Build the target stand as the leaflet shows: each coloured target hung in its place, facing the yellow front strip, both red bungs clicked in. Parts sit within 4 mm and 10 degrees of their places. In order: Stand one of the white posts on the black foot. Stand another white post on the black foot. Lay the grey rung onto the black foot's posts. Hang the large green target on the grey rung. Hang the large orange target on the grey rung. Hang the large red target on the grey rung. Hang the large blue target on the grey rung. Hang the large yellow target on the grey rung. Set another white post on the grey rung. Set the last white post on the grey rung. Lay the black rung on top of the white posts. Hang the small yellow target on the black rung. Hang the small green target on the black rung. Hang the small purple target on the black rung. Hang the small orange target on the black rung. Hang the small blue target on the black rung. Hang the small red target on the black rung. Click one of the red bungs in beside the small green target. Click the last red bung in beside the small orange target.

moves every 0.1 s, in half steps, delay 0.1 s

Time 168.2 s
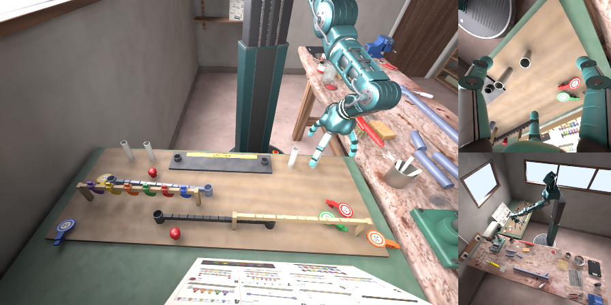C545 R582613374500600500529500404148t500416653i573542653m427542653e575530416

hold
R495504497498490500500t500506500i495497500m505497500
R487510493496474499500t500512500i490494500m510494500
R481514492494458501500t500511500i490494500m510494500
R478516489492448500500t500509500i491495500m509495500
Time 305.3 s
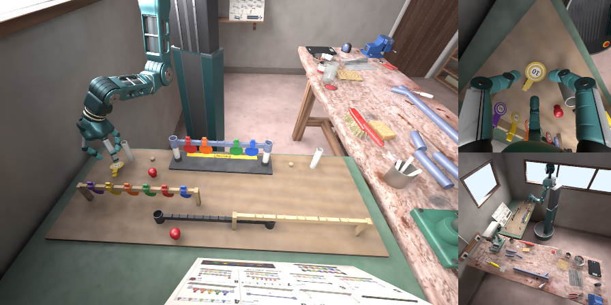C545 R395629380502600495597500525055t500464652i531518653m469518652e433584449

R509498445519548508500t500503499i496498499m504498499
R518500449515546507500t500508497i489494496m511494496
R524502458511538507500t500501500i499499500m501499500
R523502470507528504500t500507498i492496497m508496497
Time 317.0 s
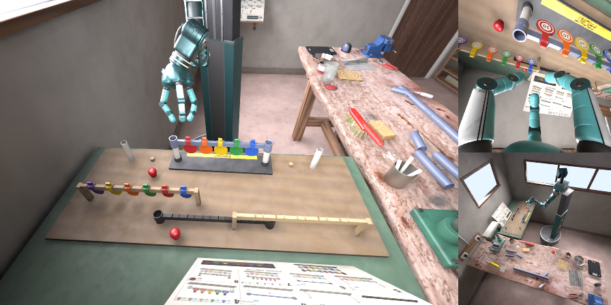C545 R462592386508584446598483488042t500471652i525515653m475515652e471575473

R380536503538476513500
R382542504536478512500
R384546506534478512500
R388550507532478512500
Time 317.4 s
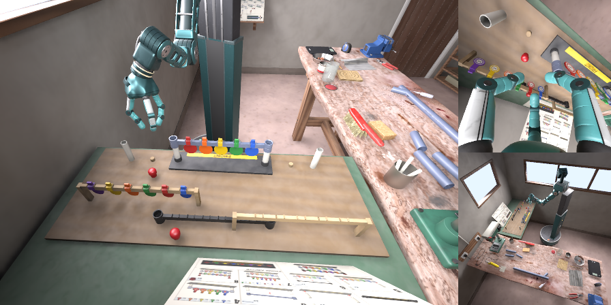C545 R435600387507596474600493503042t500471652i525515653m475515652e459569464

R396548507528480511500
R410542506522484511500
R431532507514488509500
R452524505511490507500
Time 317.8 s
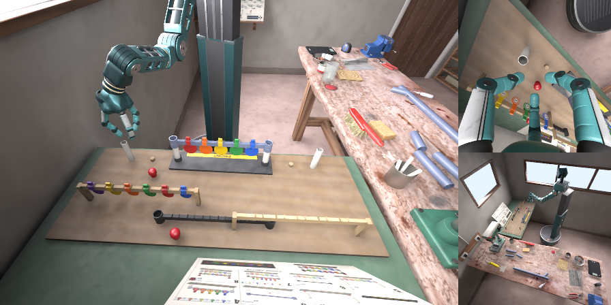C545 R414610389503600494599498516042t500471652i525515653m475515652e449563458

R469516503507492504500
R479510501503496503500
R490506500502498502500
R494502499
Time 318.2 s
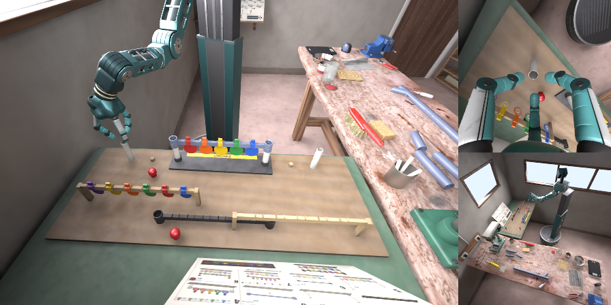C545 R407613390501600500598499521042t500471652i525515653m475515652e446560457

hold
hold
hold
R500524502
R498546502
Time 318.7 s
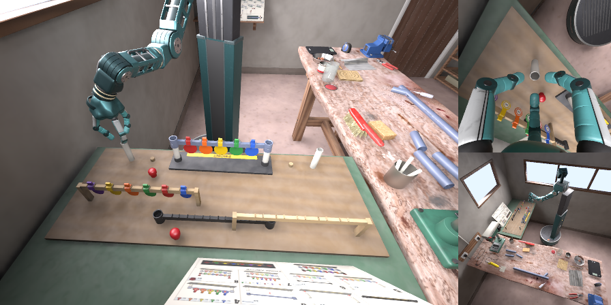C545 R407614390500600500598500521042t500471652i525515653m475515652e445559456

R498550502
R498540500
R498532500
R500522500
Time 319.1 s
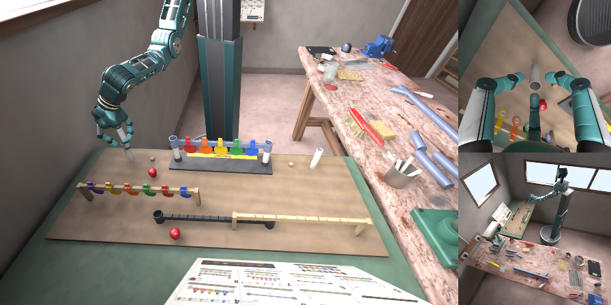C545 R406623390500600500598500521042t500471652i525515653m475515652e445559456

R500510500
hold
hold
Rt500503500i497499500m502499500
Rt500508500i493496500m507496500
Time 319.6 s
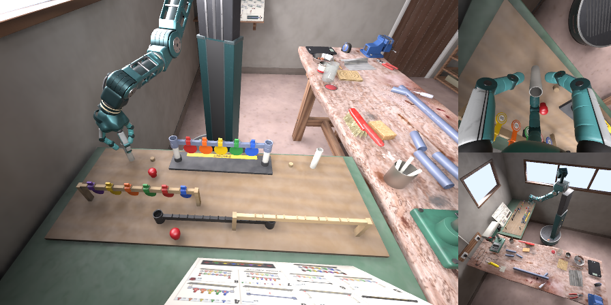C545 R406626390500600500598500521042t500471652i525515653m475515652e445559456

Rt500512500i490494500m510494500
Rt500512500i489494500m510494500
Rt500503499i496498499m503498499
Rt500508497i490494495m510494495
